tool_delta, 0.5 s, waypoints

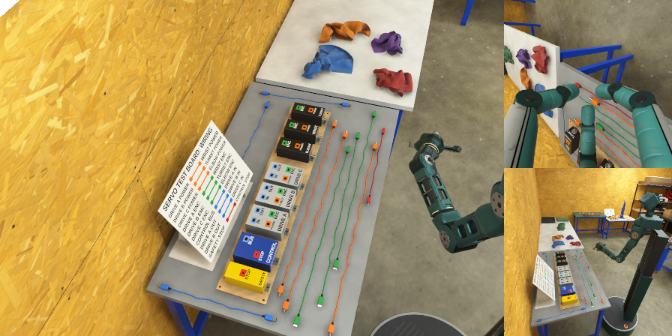R 582 1360 1163, 16 73 67, -60 61 -52, 25, tips 0 -22 152, 17 10 152, -17 10 152. Base. Camera 1556, -4 78 62, 100 5 0

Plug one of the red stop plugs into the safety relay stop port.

R499500501500500500502t500500500i501501501m499501501 B592500494
